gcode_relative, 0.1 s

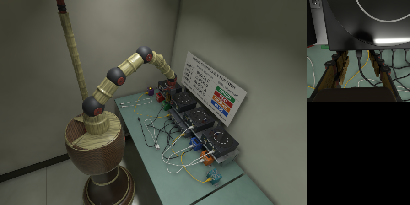R 687 272 171, 6 1 -100, 16 -99 0, 50. Base. Camera 124 -779 1164, 27 71 -65, 95 -30 7

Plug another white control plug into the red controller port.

G91 G1 X-0.6 Y0.0 Z4.4 A0.0 B0.0 C0.3 S50.1
